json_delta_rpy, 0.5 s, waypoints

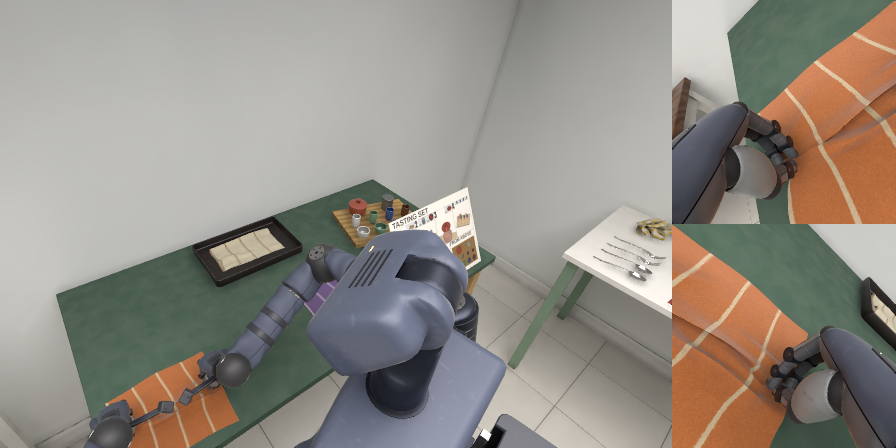R 511 23 813, 5 0 -100, 99 -15 5, 0, tips 16 45 121, 26 47 122, 5 53 124, -10 43 58, -22 41 53. L 550 224 815, 4 -1 -100, -98 22 -4, 0, tips 17 -44 122, 24 -55 124, 6 -53 123, -10 -42 58, -22 -41 53. Base. Camera -37 272 1760, 49 -64 -59, -76 -65 7

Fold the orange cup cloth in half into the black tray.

{"right": {"position": {"x": 0.1, "y": -0.3, "z": -1.6}, "rotation": {"roll": 0.0, "pitch": 0.9, "yaw": -0.1}, "thumb": {"thumb_x": 3.1, "thumb_y": 26.9, "thumb_z": -15.0}, "index": {"index_x": -6.2, "index_y": -10.5, "index_z": -5.0}, "middle": {"middle_x": 0.2, "middle_y": -16.9, "middle_z": -9.0}, "ring": {"ring_x": 0.0, "ring_y": 0.1, "ring_z": -0.2}, "little": {"little_x": 0.3, "little_y": 0.2, "little_z": -0.5}}, "left": {"position": {"x": -0.7, "y": 0.3, "z": -4.0}, "rotation": {"roll": 0.4, "pitch": 1.1, "yaw": 0.1}, "thumb": {"thumb_x": 2.7, "thumb_y": -30.0, "thumb_z": -17.0}, "index": {"index_x": -3.9, "index_y": 18.5, "index_z": -7.7}, "middle": {"middle_x": -1.4, "middle_y": 14.4, "middle_z": -7.3}, "ring": {"ring_x": 0.0, "ring_y": -0.4, "ring_z": -1.1}, "little": {"little_x": -0.1, "little_y": -0.4, "little_z": -1.2}}}
